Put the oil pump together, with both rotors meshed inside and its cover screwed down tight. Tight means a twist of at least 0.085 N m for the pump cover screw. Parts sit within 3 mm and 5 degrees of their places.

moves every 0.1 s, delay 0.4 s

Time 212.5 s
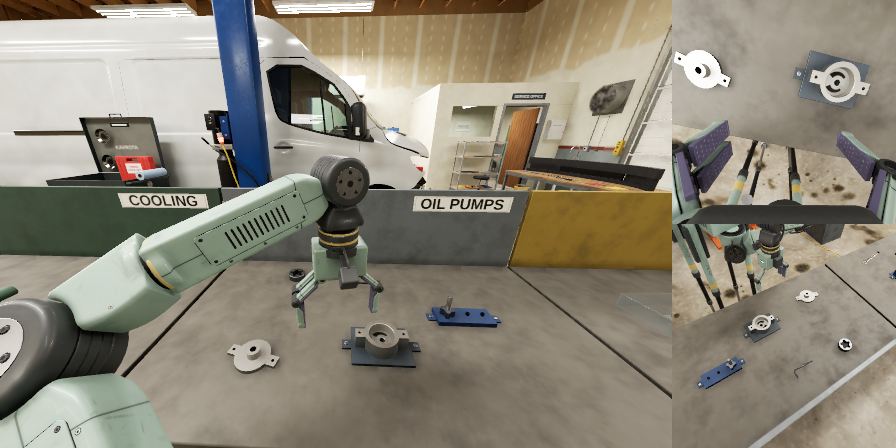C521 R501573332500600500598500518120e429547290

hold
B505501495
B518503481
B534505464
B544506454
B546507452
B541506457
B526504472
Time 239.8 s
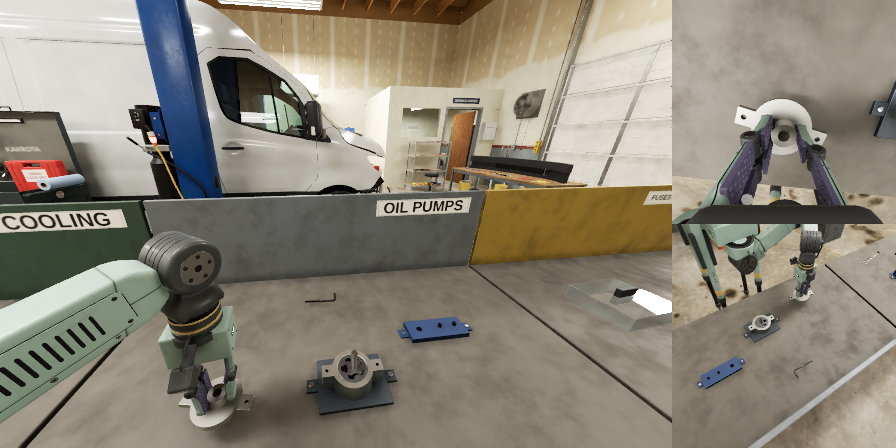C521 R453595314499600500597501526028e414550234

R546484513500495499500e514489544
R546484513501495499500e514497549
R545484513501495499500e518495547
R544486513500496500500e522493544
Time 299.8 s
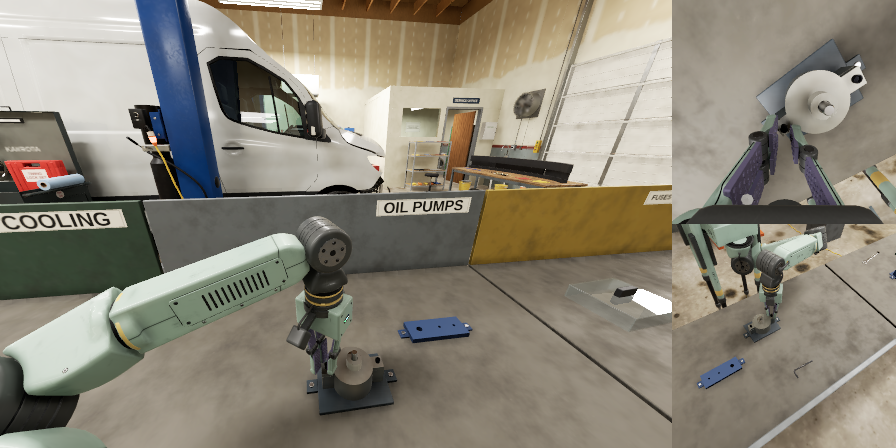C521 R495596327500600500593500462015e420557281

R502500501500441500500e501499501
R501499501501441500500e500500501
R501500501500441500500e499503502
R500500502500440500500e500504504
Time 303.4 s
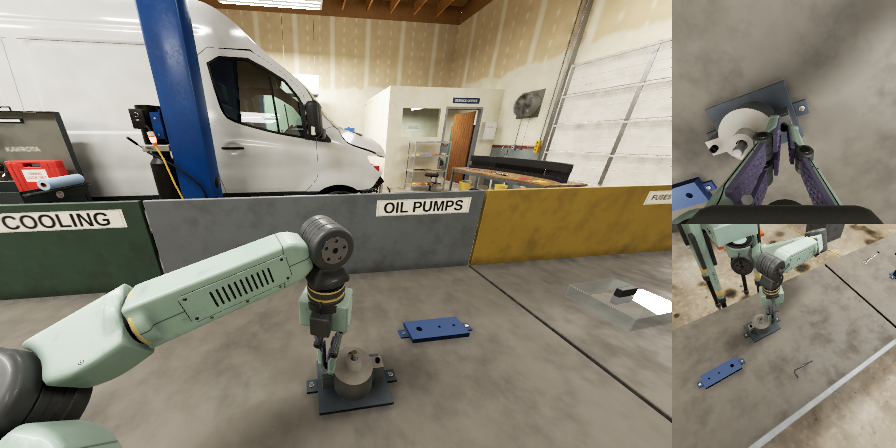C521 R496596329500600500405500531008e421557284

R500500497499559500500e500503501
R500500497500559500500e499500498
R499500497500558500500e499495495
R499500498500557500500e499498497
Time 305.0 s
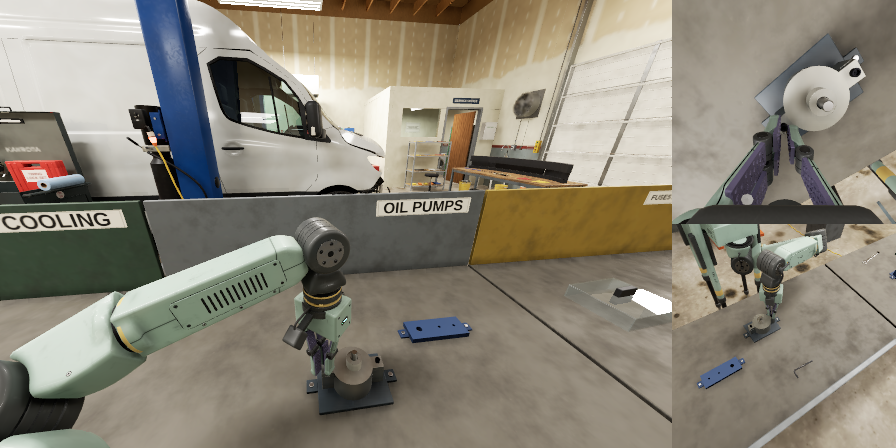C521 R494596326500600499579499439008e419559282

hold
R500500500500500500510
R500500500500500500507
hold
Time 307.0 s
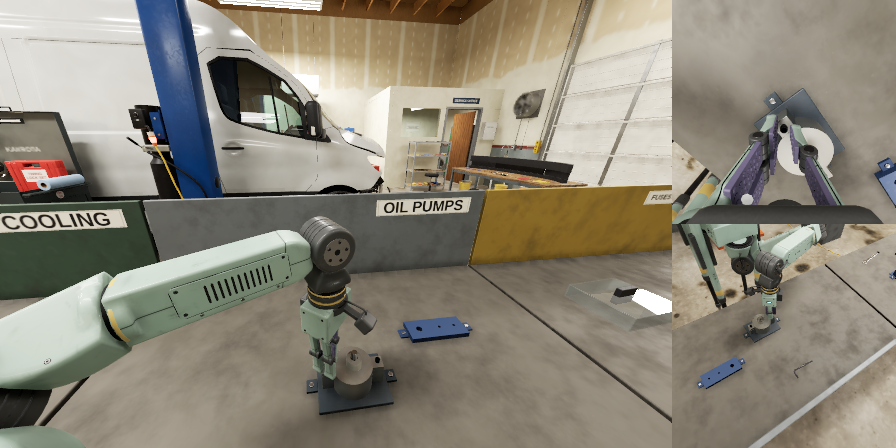C521 R496596327500600500538500592015e422547277

R499500502500441500500e499503501
R498500501500442500500e499503501
R498500500500441500500e500499498
R498500500500440500500e500498497
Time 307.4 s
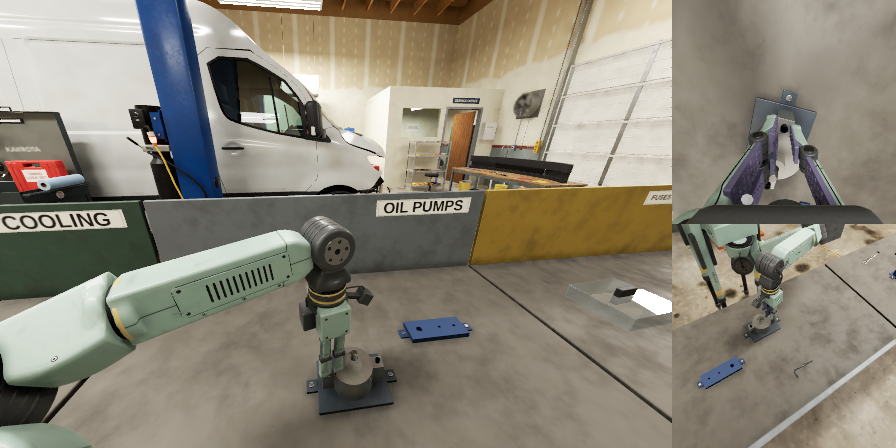C521 R496596328500600500452500588015e422548278

R498500500500440501500e500499499
R499500500500441501500e499502501
R499500500500440500500e500499498
R498500499500441500500e499499496
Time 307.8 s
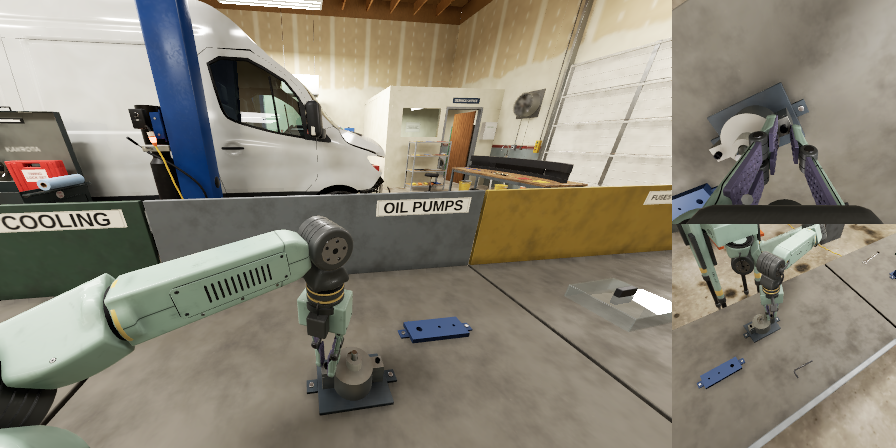C521 R496596328500600500402500518015e422549278

R497500499500447500500e499498496
R498501500500458500485e499500498
R499501500500475500500
R499500500500490500500
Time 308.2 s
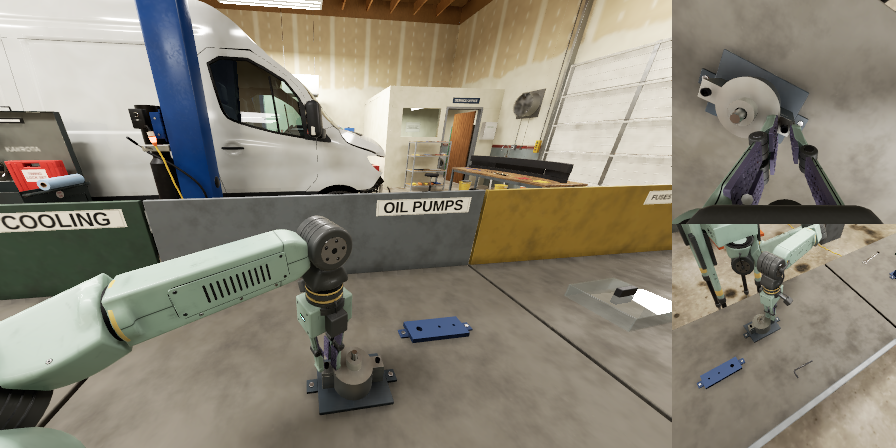C521 R495596328500600500424500434015e422548277

hold
R500500500
hold
hold
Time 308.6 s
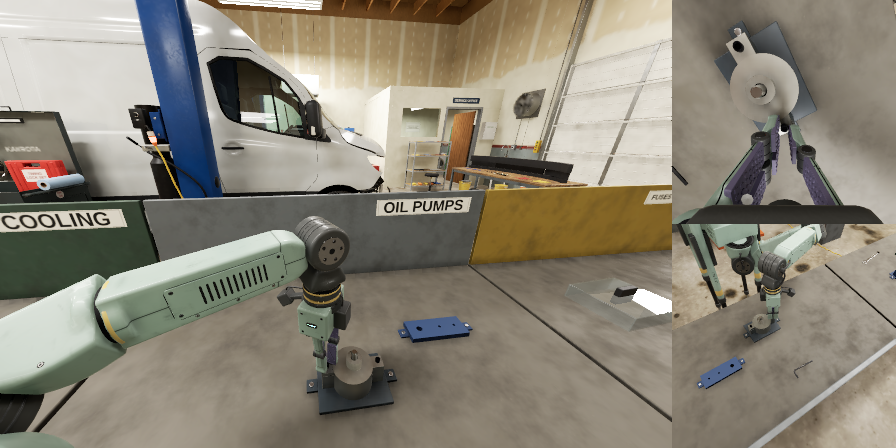C521 R494596328500600500466500406009e421548276

hold
R501500501500525500500e497517512
R501500502500549500500
R502500502500557500500e498524518
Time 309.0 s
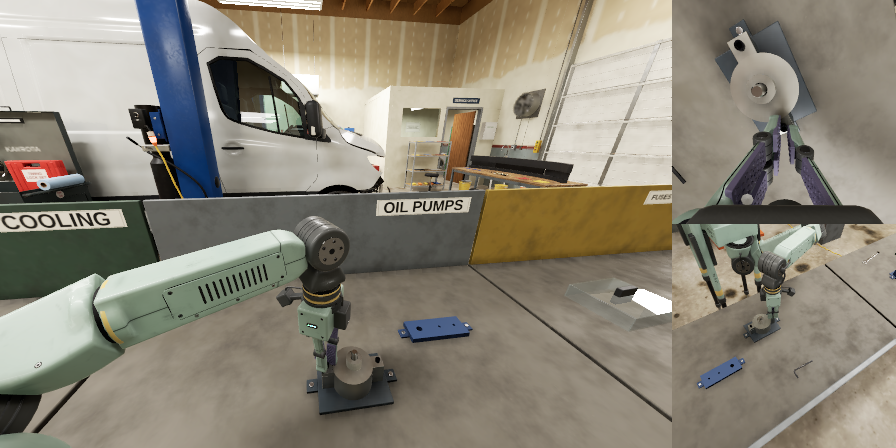C521 R494596328500600500467500406008e422547276

R502500502500557500500e500513511
R503500501500557500500e501502504
R503500501500558500500e501498501
R503500500500559499500e501504504
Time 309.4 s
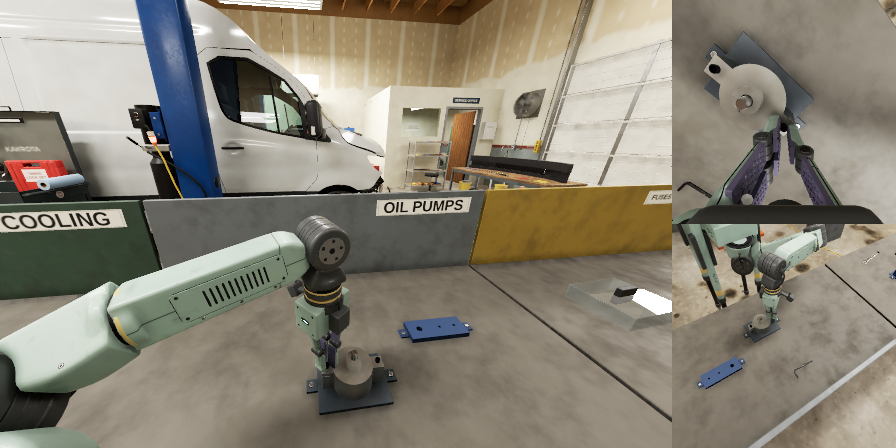C521 R494596328500600500428500431008e421554280

R503500499500558499500e500503502
R502500499500558500500e501500502
R502500498500557500500e501502503
R502500498500558500500e500501501
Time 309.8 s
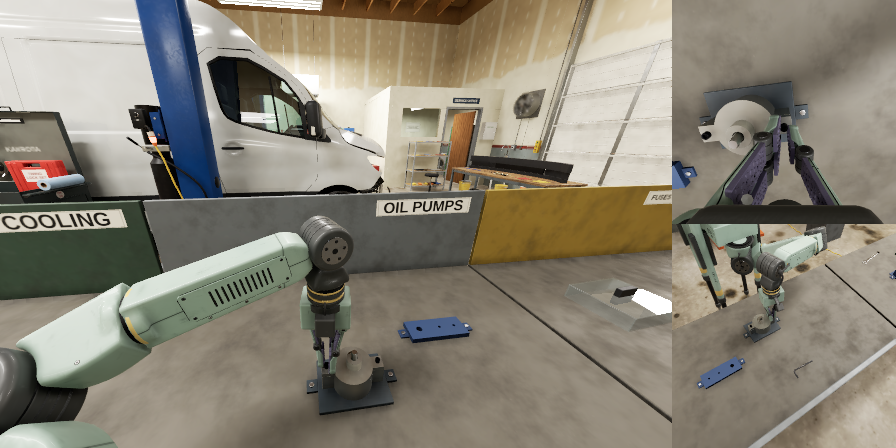C521 R496596329500600500401500510008e421556283

R501500497500558500500e500498498
R500500497500559500500e500502500
R500500497499558500500e500501500
R499500497499557500500e500495496
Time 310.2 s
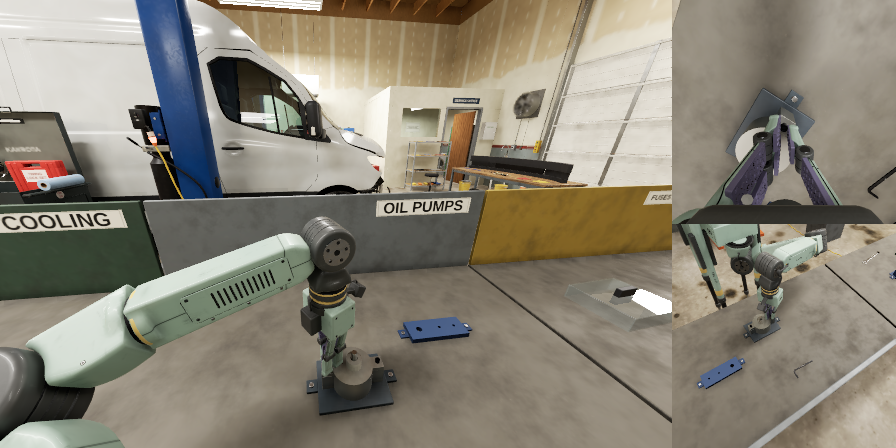C521 R497596328500600500444500583008e421558284

R499500498500557500500e499496495
R498500498500559500500e498503499
R498500498500558500500e499502499
R497500499500558500500e499497496
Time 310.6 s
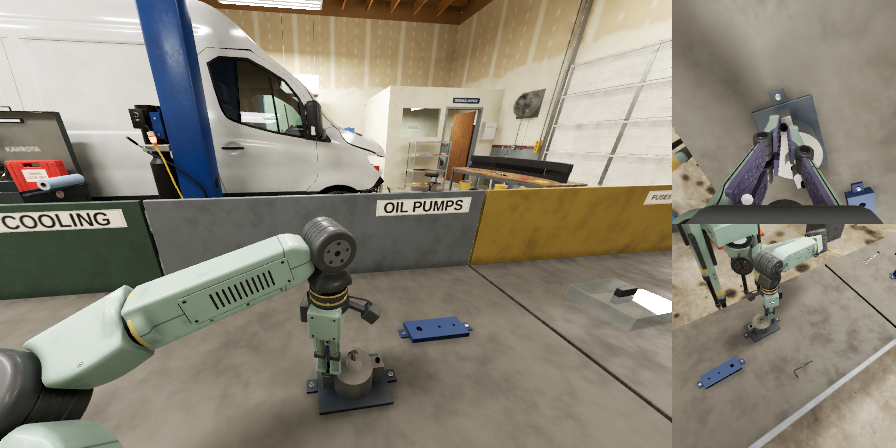C521 R497596327500600500527500596008e421558284

R497500499500559500500e499497496
R497500500500559500500e499502499
R497500501500559500500e499503500
R497500501500557500500e499512506
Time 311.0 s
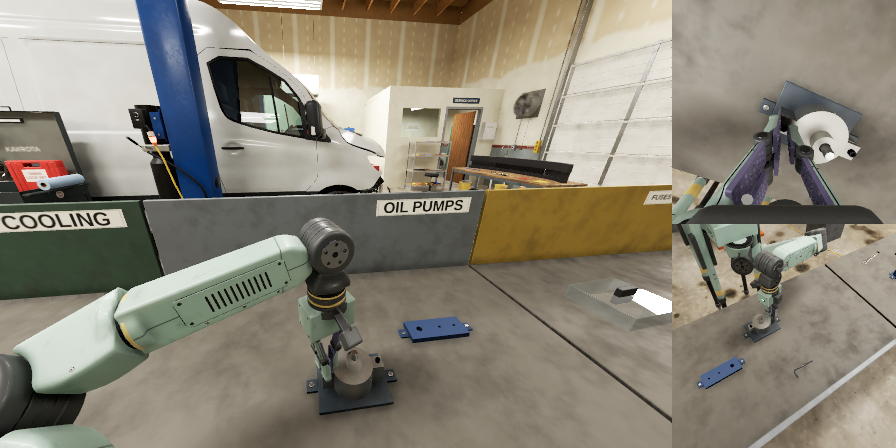C521 R496596326500600500591500542008e420557283

R498500502501555500500
R499500501500534500500
R500500501500512500500
R500500500
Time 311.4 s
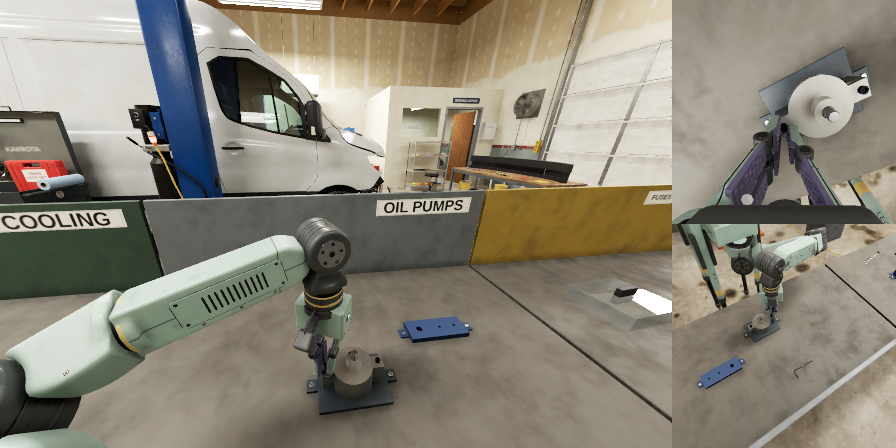C521 R495596326500600499590499456008e420558282

hold
R500500500500500500510
R500500500500500500507
hold
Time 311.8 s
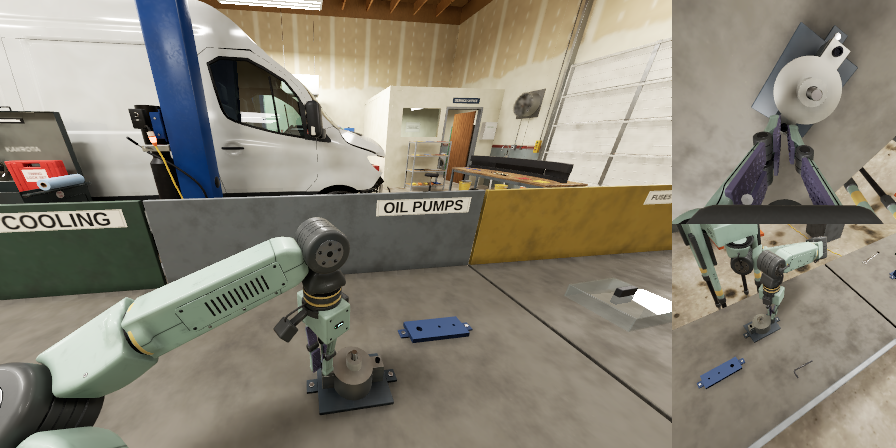C521 R494596327500600499565500424008e420564286

hold
R500500500500496500500
R501500500500475500500
R503500500500453500500e501472485
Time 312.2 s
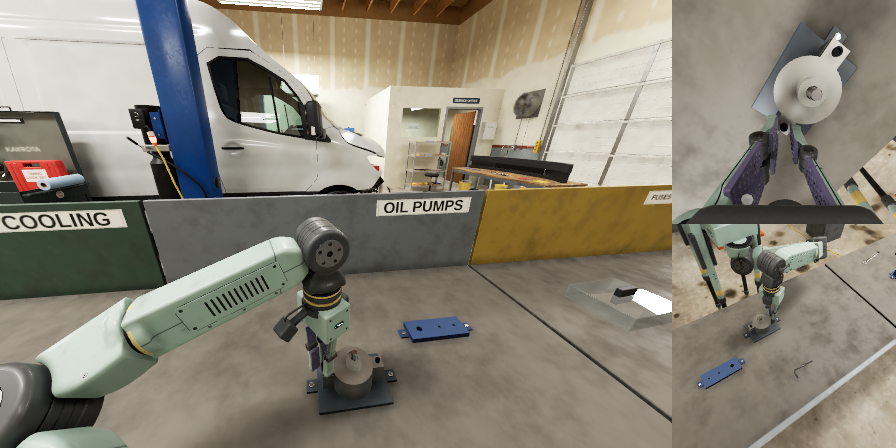C521 R494596327500600500565500424015e420564286

R503499500500443500500
R502499500500441500500
R501500501500440500500e505472484
R502500500500442500500e503486492
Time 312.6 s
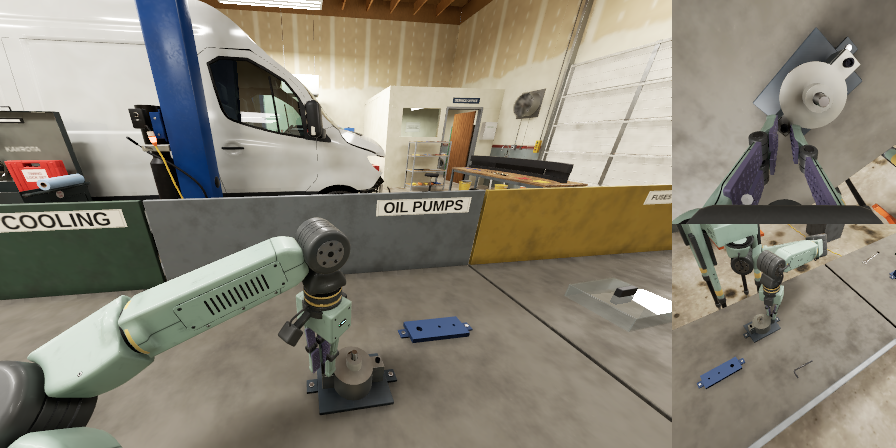C521 R495596327500600499582500443015e420562284

R502499501501440500500e501498500
R501500501500440500500e500502502
R501500501500441500500e500501502
R501500502500441500500e500502503
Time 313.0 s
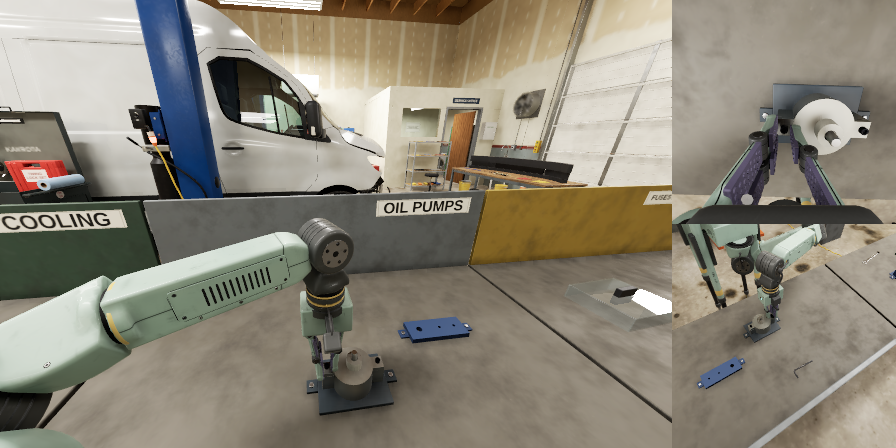C521 R496596327500600500596500527015e421549277

R500500502500441500500e500504503
R500500502500441500500e501500501
R500500502500440500500e501499500
R499500501500441500500e500502502
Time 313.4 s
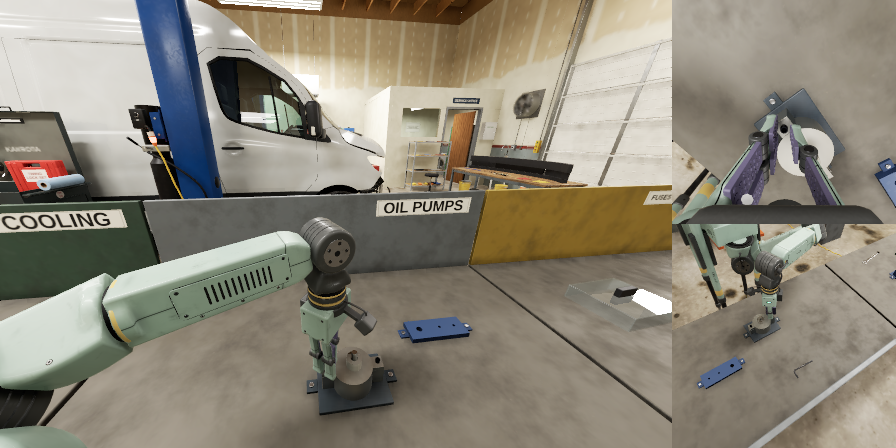C521 R496596327500600500539500592015e422548277

R498500501500441500500e499502500
R499500501500440500500e500500500
R499500501500441500500e500499499
R498500501500440500500e500501500
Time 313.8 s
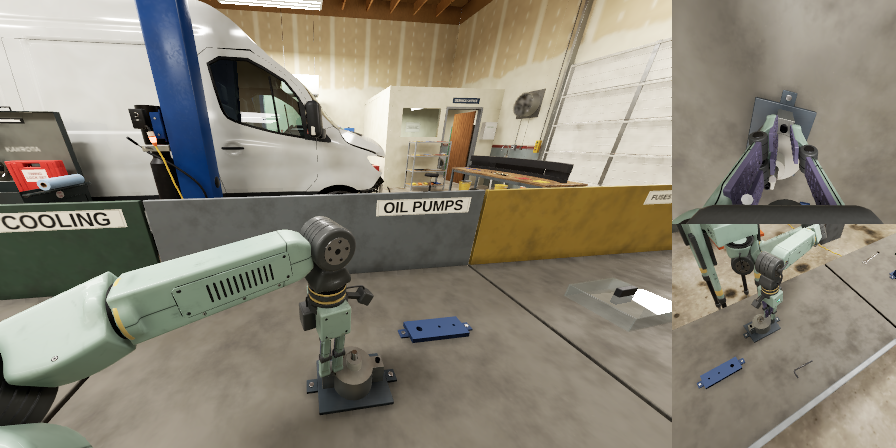C521 R496596328500600500453500588015e422548278

R498500500500441500500e499500498
R498500500500441500500e500500498
R498500499500440501500e500499498
R498500499500442500500e499501499
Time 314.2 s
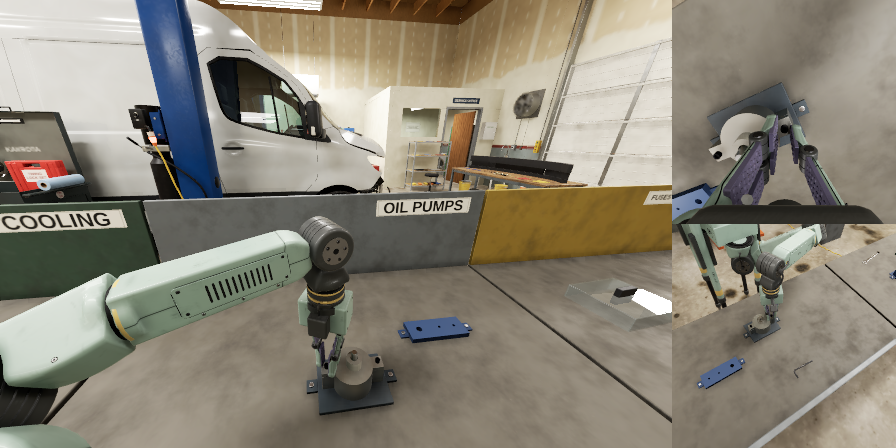C521 R496596328500600500402500518015e422549278

R498500499500447500500e500497496
R498501500500456500485e499502499
R499500500500475500500e498505502
R500500500500492500500
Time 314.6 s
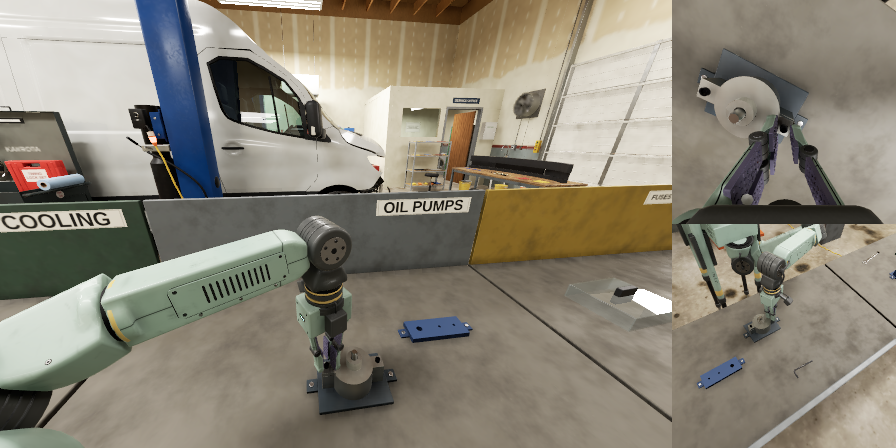C521 R495596328500600500424500435015e422548277

R500500500
hold
hold
R500500500500500500500
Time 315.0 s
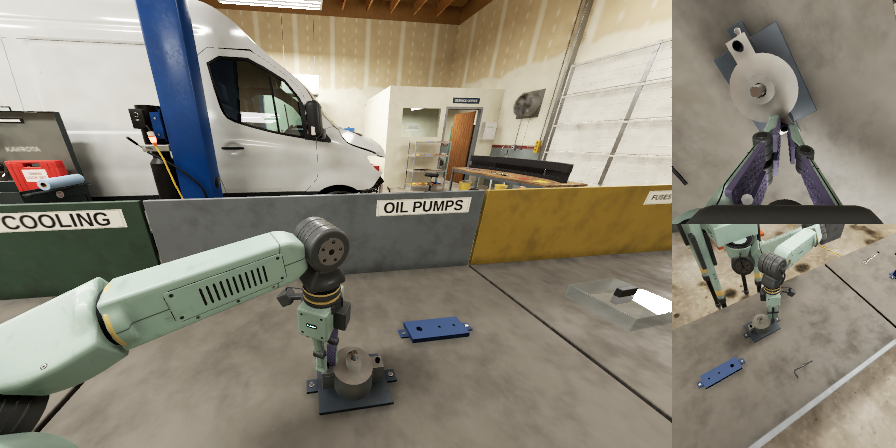C521 R494596328500600500466500406008e421549277

hold
hold
R501500501500524500500
R502500502500548500500e497528519
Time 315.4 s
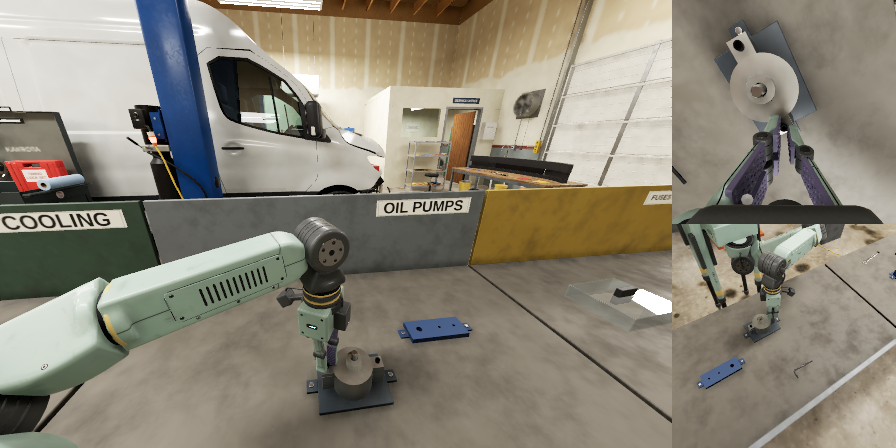C521 R494596328500600500467500406008e421549277

R502500502500558500500e499521515
R502500502500557500500e500508507
R503500501500559500500e500503504
R503500500500558499500e502499502
R503500500500558499500e501499501
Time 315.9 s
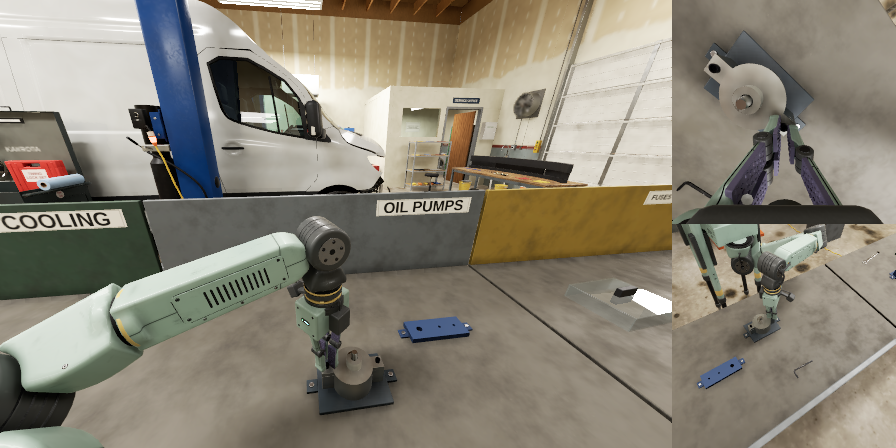C521 R495596328500600500429500430008e420555281

R503500499500557500500e501502503
R502500499500557500500e501501502
R502500498500558500500e500503502
R502500498500559500500e500501501
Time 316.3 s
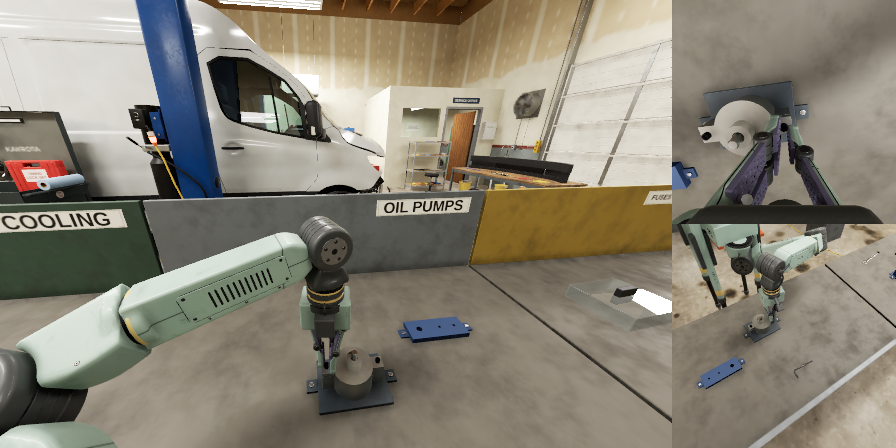C521 R496596329500600500401500511008e421557283

R501500497500559500500e500499499
R500500497500558500500e500497497
R500500497499558500500e500499499
R499500497499558500500e499502500
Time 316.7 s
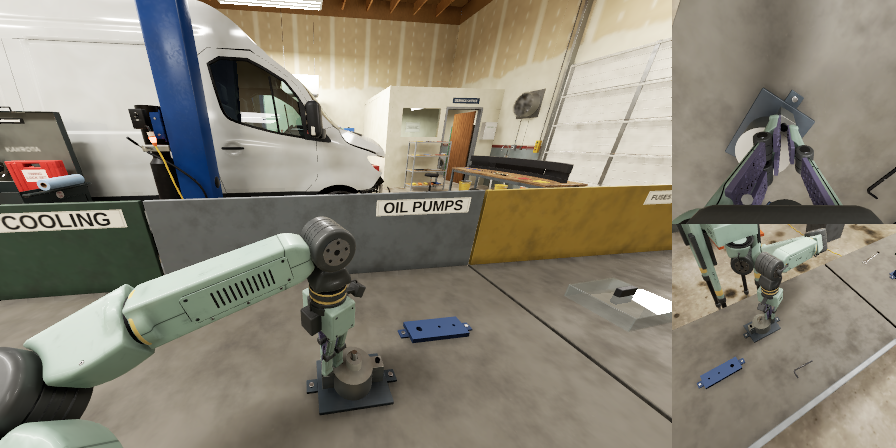C521 R497596328500600500444500583008e421557284

R499500498500558500500e499500498
R498500498500558500500e499500498
R498500498500559500500e499499497
R497500499500558500500e499500498
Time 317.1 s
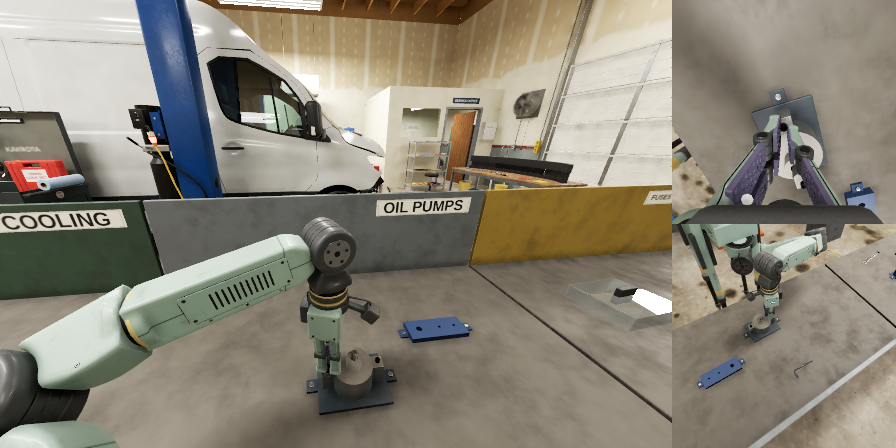C521 R497596327500600500528500596008e421557283

R497500499500558500500e499499497
R497500500500558500500e499500498
R497500501500559500500e499505501
R497500501501557500500e499515507
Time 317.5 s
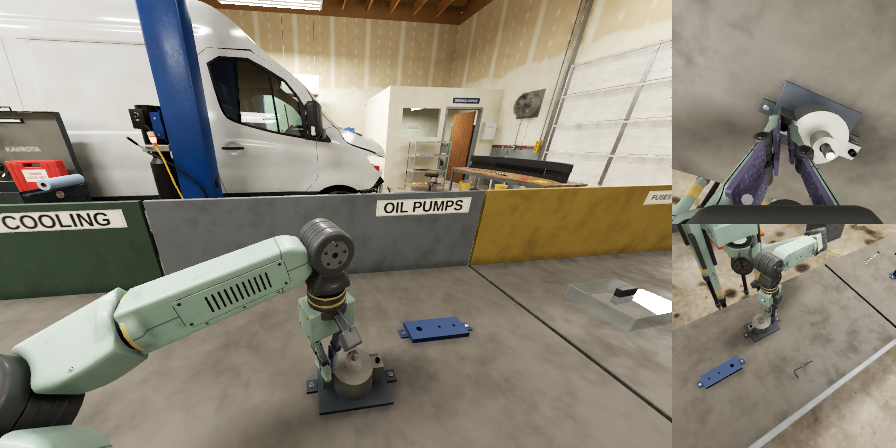C521 R496596326500600500591500541008e420557282

R498500502501555500500e499509504
R499500501500535500500
R500500501500512500500
hold
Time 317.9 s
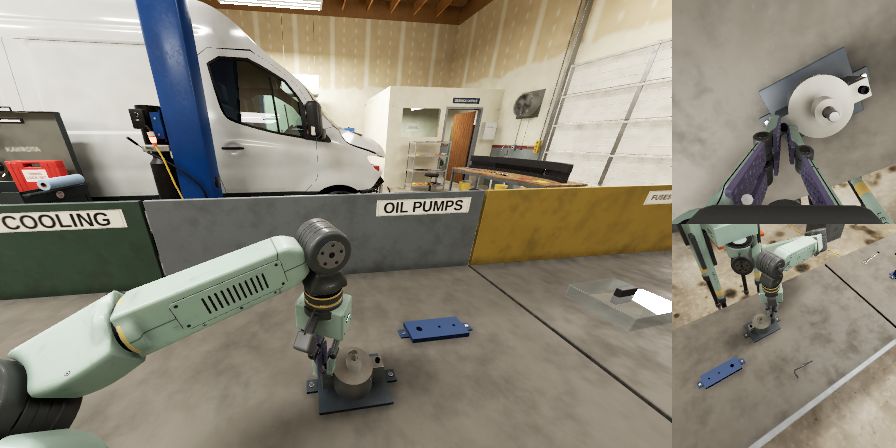C521 R495596326500600499590500457008e420558282

hold
R500500500500500500510
R500500500500500500507
hold
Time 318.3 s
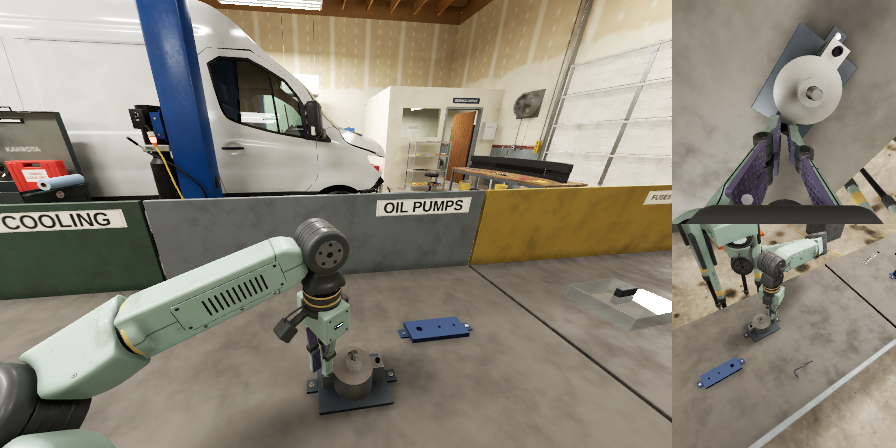C521 R494596327500600500565500424008e419561283

hold
R500500500500495500500
R501500500500475500500e501484491
R503500500500453500500
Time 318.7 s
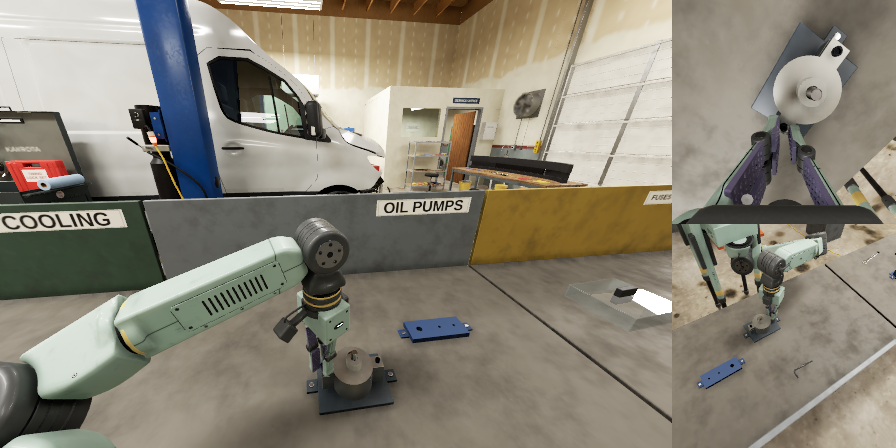C521 R494596327500600500565500424014e419561284

R503499500500443500500e506465482
R502499500500442500500e505474486
R501500500500442500500e504486492
R502500501500441500500e502495498
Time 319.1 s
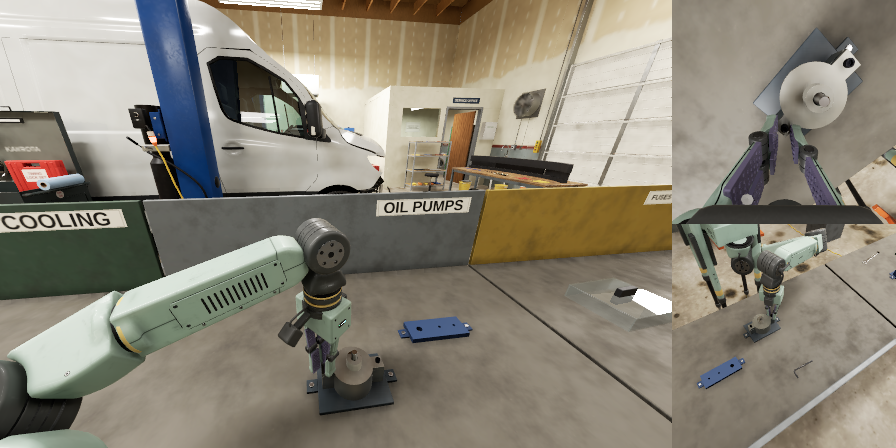C521 R495596327500600500582500443015e420558282

R502500501500441500500e500501502
R501500501500441500500e499505505
R501500501500441500500e499506505
R501500502500440500500e501499501
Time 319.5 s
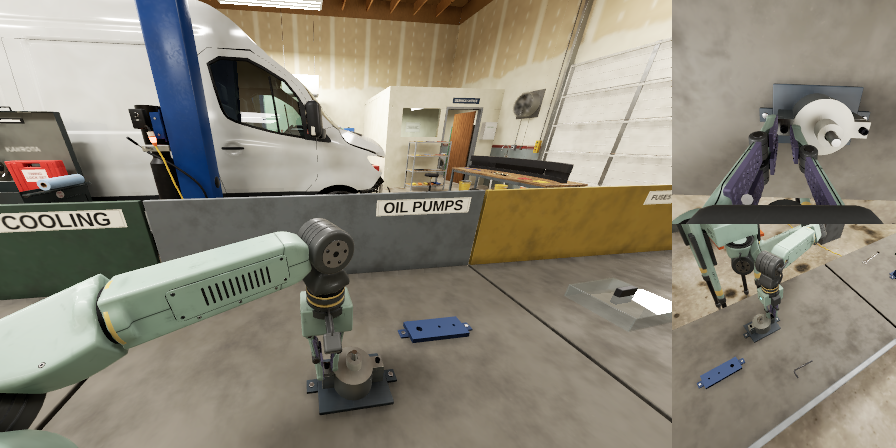C521 R496596327500600500596500528015e422547276

R500500502500441500500e501498500
R500500501500441500500e500502502
R500500502500440500500e499505503
R499500502500442500500e500503502
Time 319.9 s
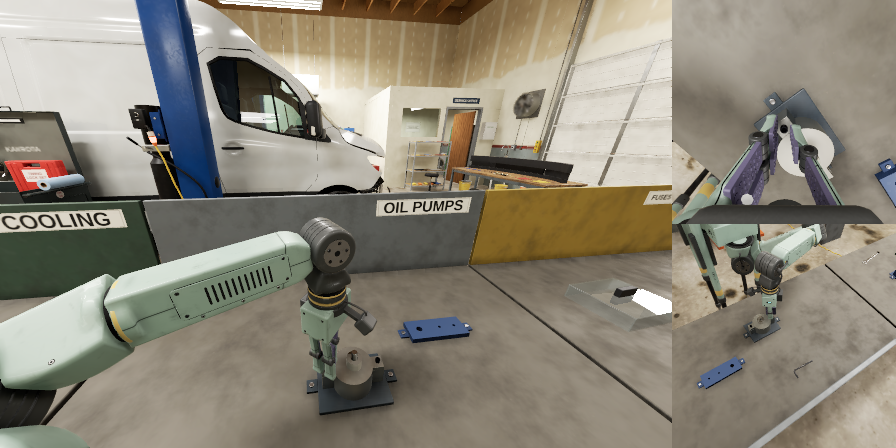C521 R496596327500600500539500592015e422548278

R499500501500440500500e500498498
R498500501500440500500e501497498
R498500501500441501500e499501500
R498500501500440500500e499502500
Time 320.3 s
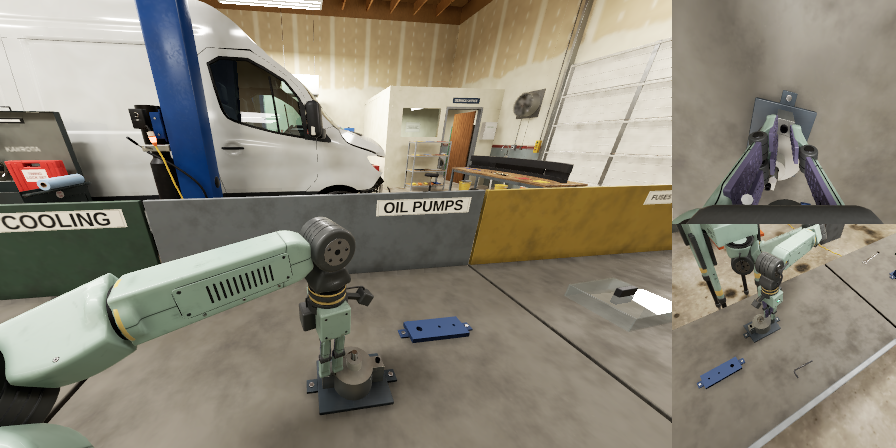C521 R496596328500600500453500588015e422549278

R499500500500441500500e500497497
R498500499500441500500e501497497
R498500499500442500500e499502499
R498500500500443500500e499503500
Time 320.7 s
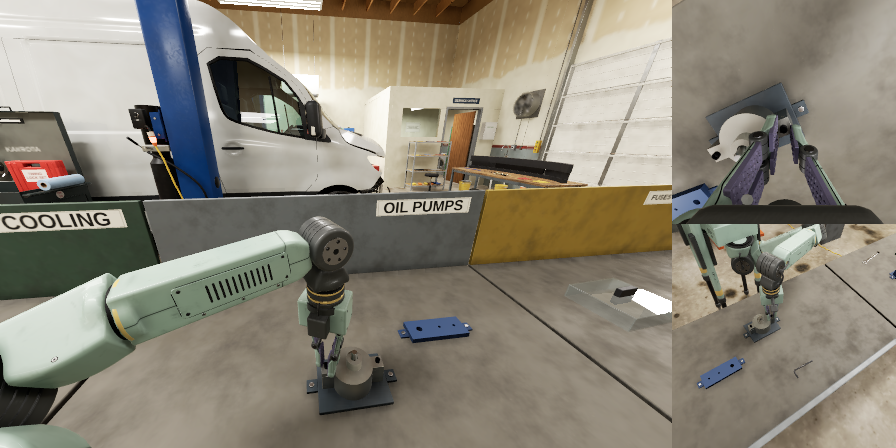C521 R496596328500600500402500518015e422548278

R498500500500448500500e500499498
R498500499500456500485e498505501
R499500499500475500500e498508504
R500501500500491500500
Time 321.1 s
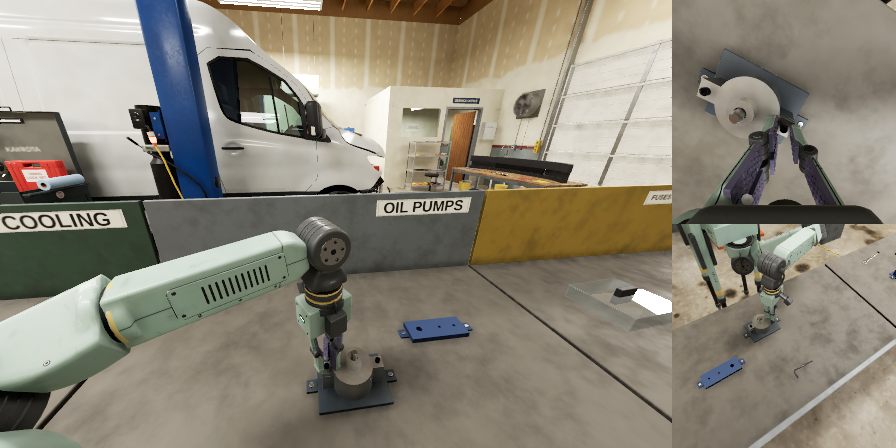C521 R495596328500600500424500435015e422548277

R500500500
hold
hold
hold
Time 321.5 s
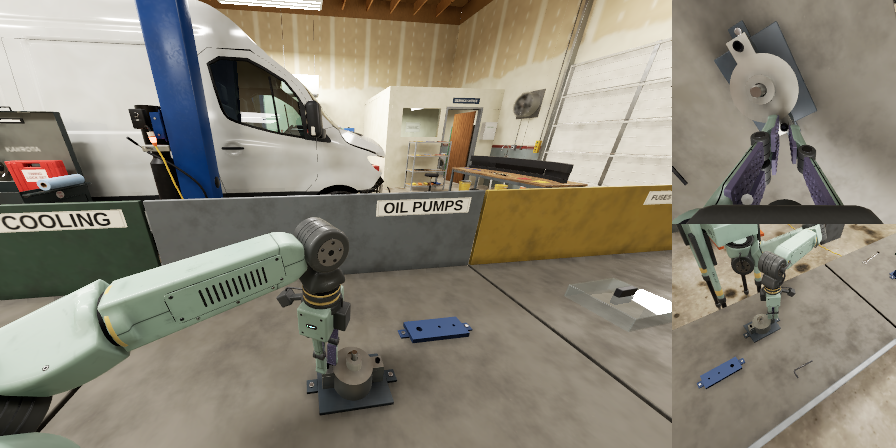C521 R494596328500600500467500406009e421550277

hold
R501500501500525500500
R501500502500549500500
R502500502500557500500e500516513
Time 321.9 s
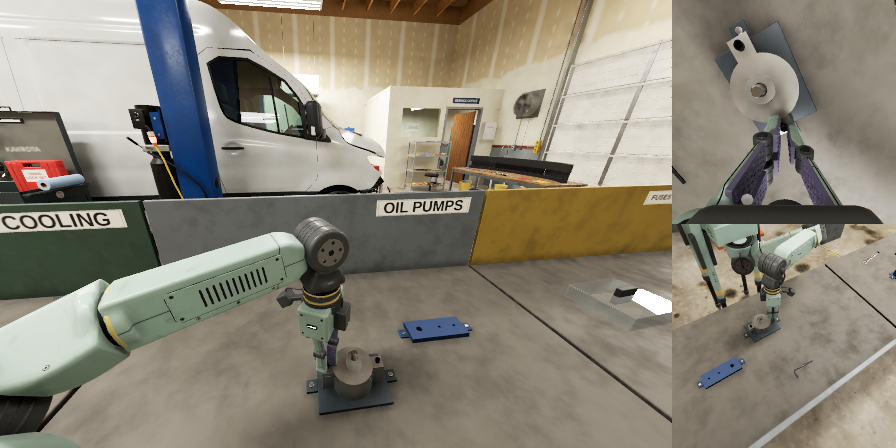C521 R494596328500600500467500406008e421550277

R502500502500558500500e501505506
R503500501500558500500e501505506
R503500501500557500500e501502504
R503500500500559499500e501501502
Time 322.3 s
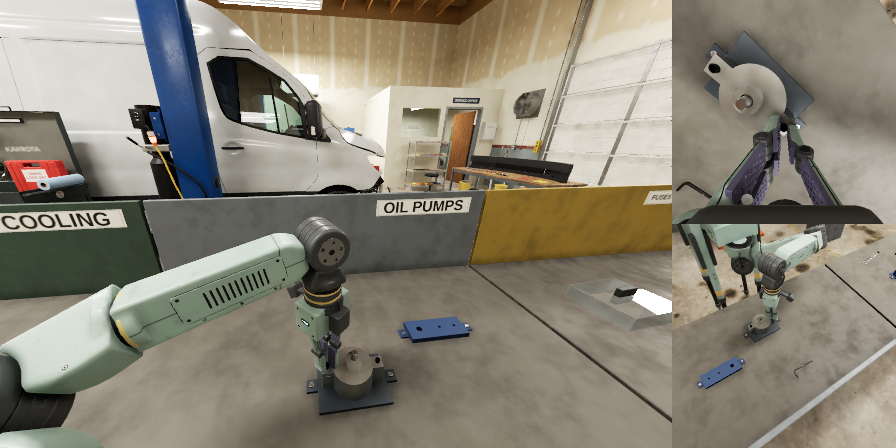C521 R494596328500600500428500430008e420555281

R503500499500558499500e500503502
R503500499500558500500e500500501
R502500498500557500500e501497499
R502500498500557500500e500501501
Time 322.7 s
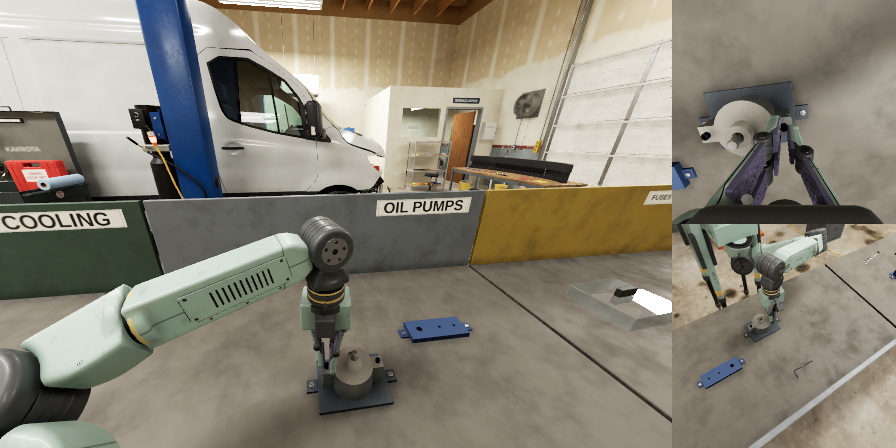C521 R496597329500600500401500510008e421557284

R501500498500558500500e500502501
R501500497500559500500e499499498
R500500497500559500500e499500498
R499500497499559500500e499500498
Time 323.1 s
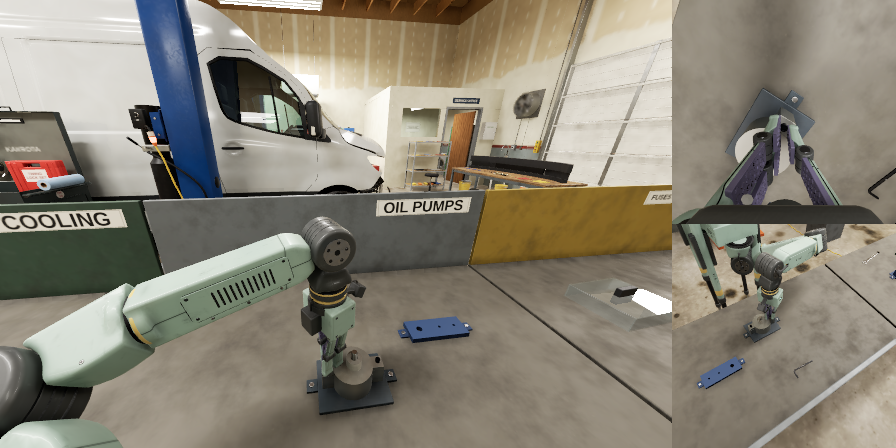C521 R497596328500600500444500583008e421557284

R499500498499558500500e499498497
R498500498500557500500e499497496
R498500498500557500500e498501498
R498500499500557500500e499502499
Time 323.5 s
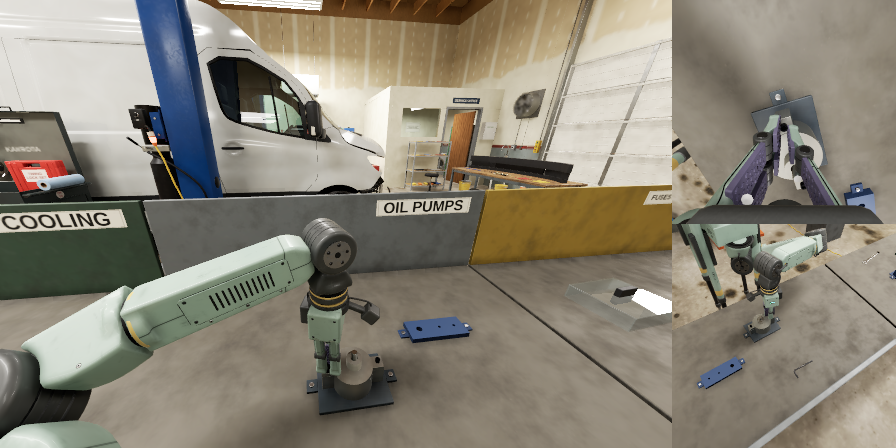C521 R497597327500600500528500596008e421557284

R497500499500558500500e499500497
R497500500500558500500e499497496
R497500501500558500500e499506502
R497500501500559500500e499509504
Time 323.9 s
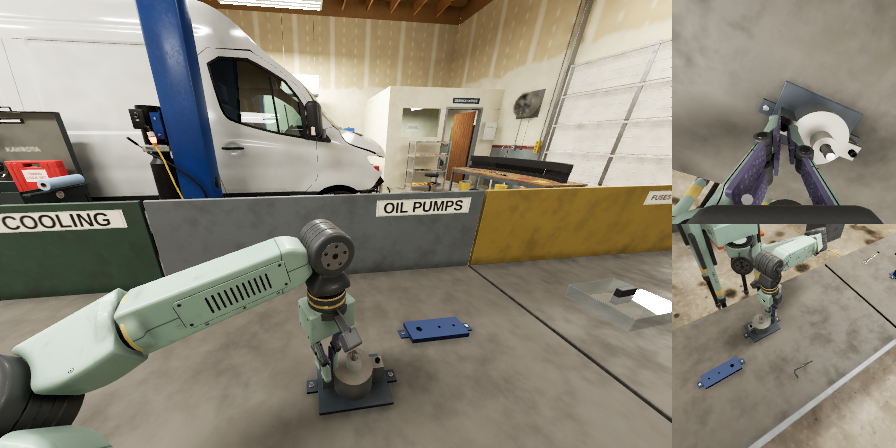C521 R496597326500600500591500541008e420557282

R498500502500554500500e500508505
R499500501500534500500
hold
hold
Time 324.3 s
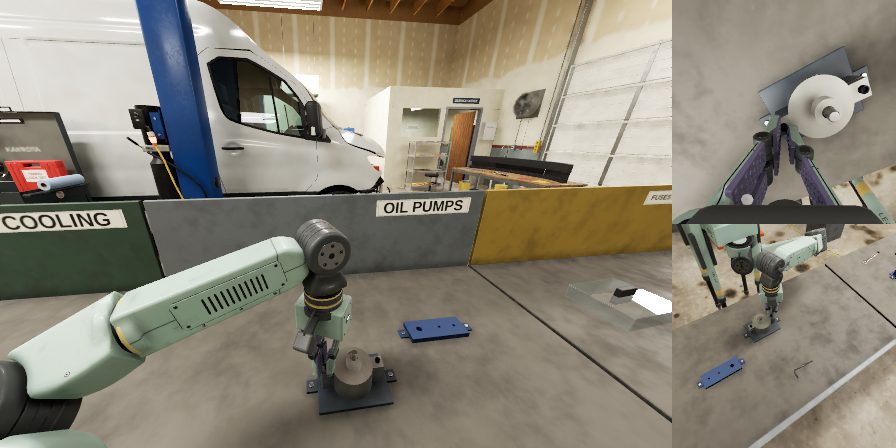C521 R495597326500600500590499456008e419558282

hold
R500500500501500500510
R500500500501500500507
R500500500500500500500
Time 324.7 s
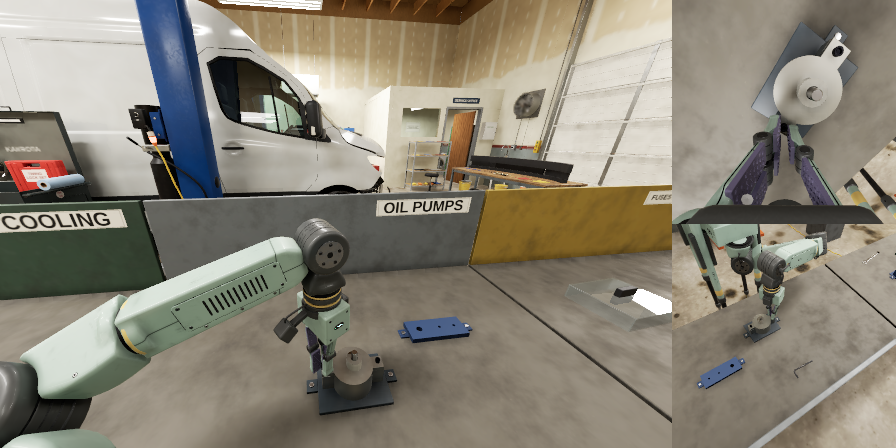C521 R494597327500600499565499424008e419561284

hold
R501500500500487500500
R502499500500463500500
R502499500500446500500e504468483
R502500500500442500500
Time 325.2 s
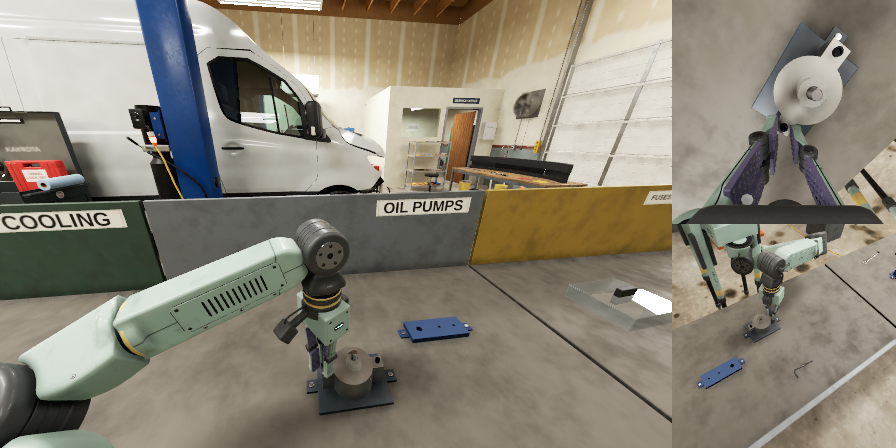C521 R494597327500600500565500424015e419561283

R502500500500441500500e505478488
R502500500500440500500e502494498
R502499501500440500500e500502503
R502499501500441500500e501498500
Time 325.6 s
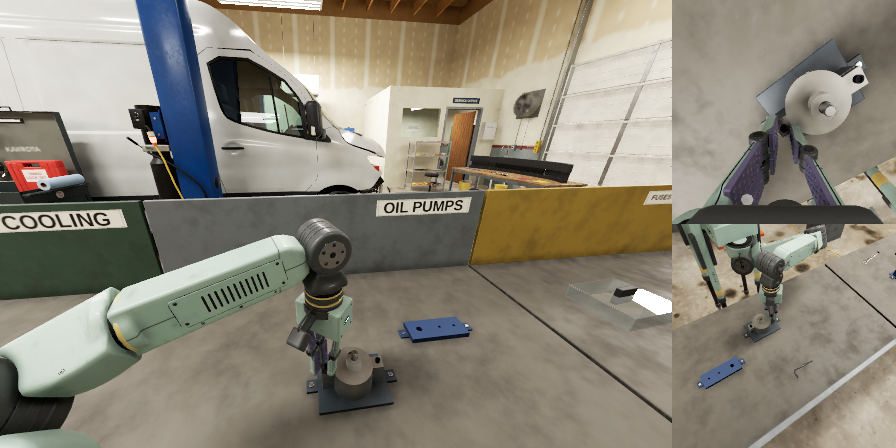C521 R495597327500600500593500462015e420554279

R501500502500440500500e501498500
R501500502500439500500e500502503
R500500502500441500500e498506504
R500500501500442500500e500501501
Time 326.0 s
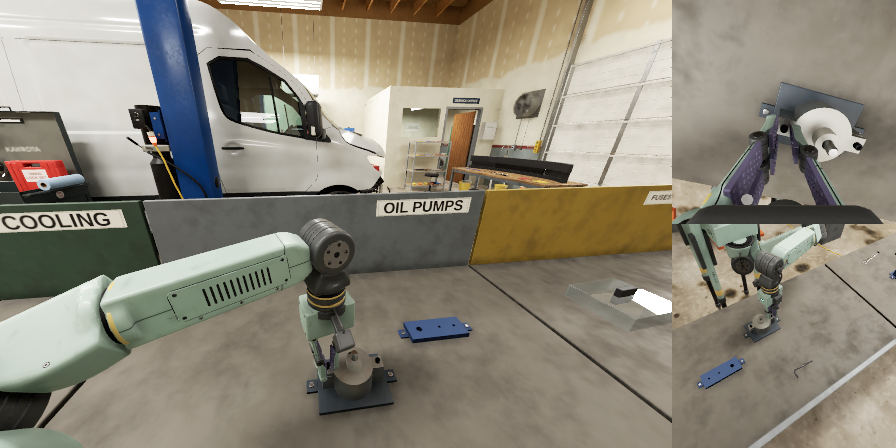C521 R496596327500600500588500548015e422548277

R500500501500441500500e500499499
R499500502500441500500e501499500
R499500502500440500500e500501501
R499500501500440500500e499503501
